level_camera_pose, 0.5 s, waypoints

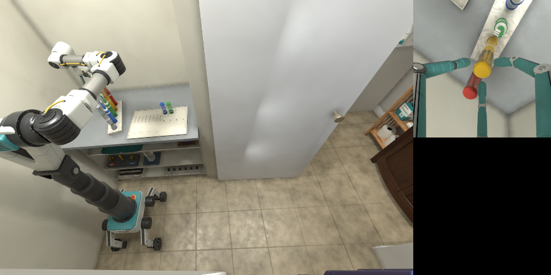R -805 747 1020, 7 98 18, -98 10 -17, 46, tips 0 -30 199, 25 15 199, -25 15 199. Base. Camera 998, -8 81 59, 100 9 0
R299687505507598518402510483046t500500500i500500500m500500500 B500500500

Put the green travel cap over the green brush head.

R322673503505599514401507485046m501500500
